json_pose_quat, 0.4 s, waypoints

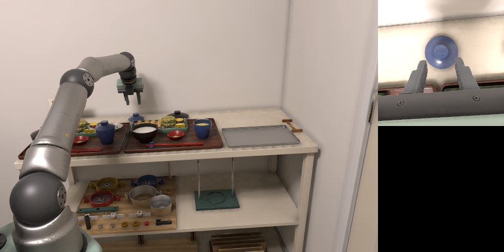R 660 478 920, 28 29 -91, 72 -69 0, 43. Base. Camera -138 -672 1333, 66 65 -37, 69 -72 -4
{"arm": {"position": [0.660, 0.478, 0.920], "rotation": [0.080, -0.899, -0.385, -0.191], "gripper": 0.043}, "base": [0.000, 0.000, 0.000]}

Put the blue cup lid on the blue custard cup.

{"arm": {"position": [0.676, 0.494, 0.860]}}
